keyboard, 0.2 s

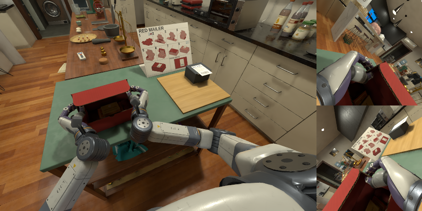R -131 375 457, -73 6 69, 69 0 73, 0, tips 15 39 124, 23 54 125, 6 54 125, -10 43 56, -22 42 51. L -325 377 358, -12 7 99, 99 0 12, 5, tips 15 -36 124, 24 -57 125, 6 -57 125, -10 -43 56, -22 -42 51. Base. Camera 1288, 0 72 69, 100 0 0

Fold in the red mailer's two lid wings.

L> f1 z25 thumb 0 10 0 index 1 -14 -1 middle 0 -15 -1 ring 0 3 3 little 0 1 1
